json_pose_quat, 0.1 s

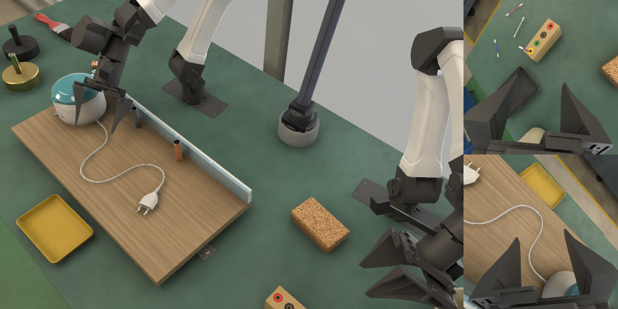R 364 -307 86, 71 16 -69, 61 -64 48, 75. L 312 323 75, 59 -27 -76, -79 -41 -46, 75. Camera 698 335 734, -52 -41 -75, -62 78 0
{"right": {"position": [0.364, -0.307, 0.086], "rotation": [0.098, 0.820, 0.415, 0.382], "gripper": 0.075}, "left": {"position": [0.312, 0.323, 0.075], "rotation": [0.063, -0.768, 0.539, -0.340], "gripper": 0.075}}

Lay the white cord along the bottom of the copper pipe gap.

{"right": {"position": [0.365, -0.306, 0.085], "rotation": [0.102, 0.813, 0.431, 0.377], "gripper": 0.072}}
